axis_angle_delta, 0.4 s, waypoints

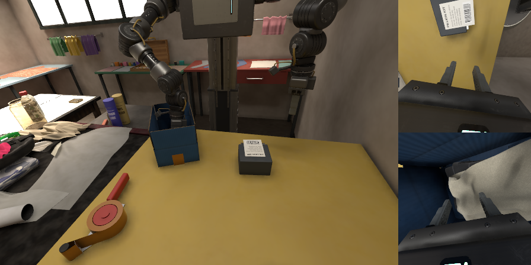R 530 -126 865, 30 -4 -95, -89 -37 -27, 66. L 507 340 1050, 0 0 -100, -97 25 0, 40. Base. Camera 1167 187 1366, -80 -25 -54, -25 97 -8

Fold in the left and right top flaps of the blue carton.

right position: -3.5 -1.4 9.7; rotation: -0.40 0.91 -0.01 13.7
left position: 0.0 0.0 0.0
base: 0.0 0.0 0.0
